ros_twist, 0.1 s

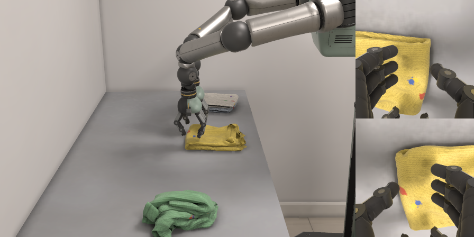R 583 -44 68, -5 6 -100, -100 0 5, 43, tips 0 -31 144, 23 30 147, 0 30 146, -23 31 146. L 583 92 70, -4 -7 -100, 100 -1 -4, 44, tips 0 31 145, 23 -31 147, 0 -31 147, -23 -31 147. Base. Camera 393 1885 763, 13 -93 -33, -99 -12 -3

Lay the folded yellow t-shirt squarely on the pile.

right_twist: {linear: {x: 0.029, y: 0.008, z: -0.057}, angular: {x: 0.00, y: 0.00, z: 0.00}}
right_gripper: {position: 0.041}
right_thumb: {thumb_x: 0.000, thumb_y: 0.000, thumb_z: 0.000}
right_index: {index_x: 0.000, index_y: 0.009, index_z: -0.002}
right_middle: {middle_x: 0.000, middle_y: 0.011, middle_z: -0.002}
right_ring: {ring_x: 0.000, ring_y: 0.024, ring_z: 0.008}
left_twist: {linear: {x: 0.018, y: -0.013, z: -0.062}, angular: {x: 0.01, y: 0.05, z: 0.00}}
left_gripper: {position: 0.039}
left_thumb: {thumb_x: 0.000, thumb_y: -0.020, thumb_z: -0.001}
left_index: {index_x: 0.000, index_y: -0.018, index_z: 0.000}
left_middle: {middle_x: 0.000, middle_y: -0.018, middle_z: 0.000}
left_ring: {ring_x: 0.000, ring_y: -0.018, ring_z: 0.000}
cmd_vel: {linear: {x: 0.000, y: 0.000}, angular: {z: 0.00}}
